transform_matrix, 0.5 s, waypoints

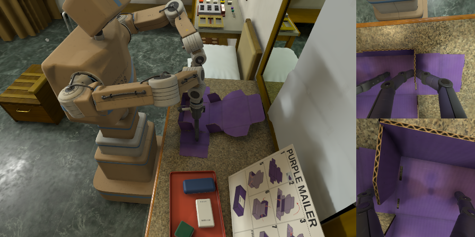R 441 -87 6, 4 0 -100, -9 100 0, 126, tips 0 -89 137, 0 89 137. L 414 91 59, -7 1 -100, 4 100 0, 0, tips 0 6 143, 0 -8 145. Base. Camera 411 -737 785, -6 66 -75, 100 9 0
right matrix: -0.995 -0.092 0.039 0.441 -0.092 0.996 0.000 -0.087 -0.039 -0.003 -0.999 0.006; gripper: 0.126; thumb: 0.000 -0.089 0.137; index: 0.000 0.089 0.137
left matrix: -0.997 0.038 -0.069 0.414 0.037 0.999 0.005 0.091 0.069 0.003 -0.998 0.059; gripper: 0.000; thumb: 0.000 0.006 0.143; index: 0.000 -0.008 0.145
base: 0.000 0.000 0.000

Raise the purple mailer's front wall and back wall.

right matrix: -0.995 -0.093 0.040 0.440 -0.094 0.995 -0.042 -0.089 -0.036 -0.045 -0.998 -0.007; thumb: 0.000 -0.077 0.143; index: 0.000 0.058 0.149
left matrix: -0.997 0.040 0.069 0.386 0.040 0.999 -0.002 0.092 -0.069 0.001 -0.998 0.070; thumb: 0.000 0.000 0.140; index: 0.000 0.005 0.139
